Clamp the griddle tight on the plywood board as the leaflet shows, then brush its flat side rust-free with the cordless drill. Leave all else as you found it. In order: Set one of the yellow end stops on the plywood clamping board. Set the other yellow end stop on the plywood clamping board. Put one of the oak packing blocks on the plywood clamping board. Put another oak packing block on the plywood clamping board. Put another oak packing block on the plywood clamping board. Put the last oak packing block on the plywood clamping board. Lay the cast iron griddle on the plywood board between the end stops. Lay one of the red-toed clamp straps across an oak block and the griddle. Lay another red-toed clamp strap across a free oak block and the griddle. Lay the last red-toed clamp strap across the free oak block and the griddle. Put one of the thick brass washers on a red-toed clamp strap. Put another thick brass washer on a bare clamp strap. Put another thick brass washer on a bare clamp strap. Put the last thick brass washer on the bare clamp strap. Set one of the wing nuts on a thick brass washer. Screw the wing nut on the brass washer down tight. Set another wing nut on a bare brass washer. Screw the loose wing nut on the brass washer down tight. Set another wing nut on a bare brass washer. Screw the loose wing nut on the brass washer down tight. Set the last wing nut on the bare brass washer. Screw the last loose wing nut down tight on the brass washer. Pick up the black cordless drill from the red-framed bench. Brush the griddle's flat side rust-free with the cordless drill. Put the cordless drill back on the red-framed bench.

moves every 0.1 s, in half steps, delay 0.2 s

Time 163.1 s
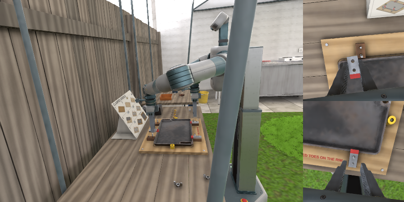C516 R573626570500600500517500598038e532566643 L491628520501600500515500599027e526534450

hold
hold
hold
hold
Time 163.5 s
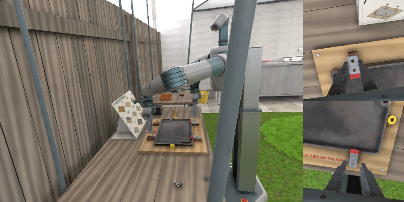C516 R573626570500600500517500598038e531567643 L489631524500600500517500598027e524535452

L502498502
L502502502
L502506502
L502510502
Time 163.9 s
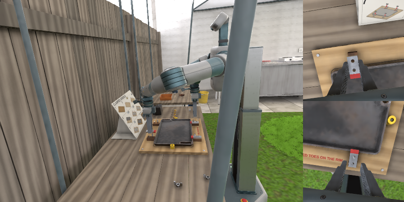C516 R573626570500600500517500598038e532567643 L489632524500600500518500598027e524535452

L502510502
L502512500
L502512500
L502512502
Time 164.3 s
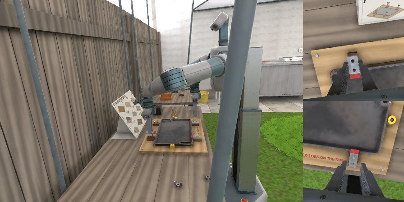C516 R573626570500600500517500598038e532567643 L489634524500600500518500598027e523536453

L500510502
L500510502
L502512502
L502512502
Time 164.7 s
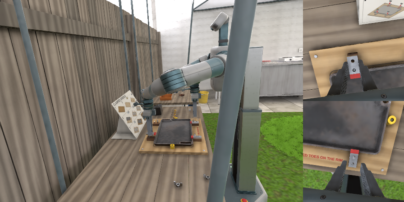C516 R573626570500600500517500598038e532567643 L489636524500600500518500598027e523537453

L502512502
L502512502
L502512502
L502512502
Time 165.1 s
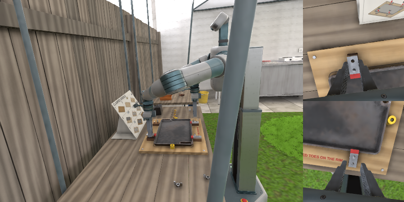C516 R573626570500600500517500598038e532567643 L489639524500600500518500598027e523539453

L502510502
L502506502
hold
hold
